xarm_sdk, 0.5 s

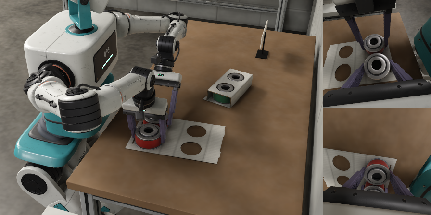R 311 -98 26, 0 26 -97, -100 1 0, 86. L 311 -8 27, -1 -58 -82, -100 1 0, 86. Base. Camera 603 -1158 872, -19 81 -56, 97 23 1
right.set_servo_cartesian([310.8, -97.8, 26.3, 179.9, 14.9, -90.6])
right.set_gripper_position(568)
left.set_servo_cartesian([311.2, -8.0, 27.0, 179.9, -35.2, -90.6])
left.set_gripper_position(574)
base.move(0.0, 0.0, 0.0)

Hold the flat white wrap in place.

right.set_servo_cartesian([311.1, -97.8, 26.2, 180.0, 15.0, -90.7])
right.set_gripper_position(701)
left.set_servo_cartesian([311.5, -7.9, 26.3, 180.0, -35.2, -90.5])
left.set_gripper_position(706)
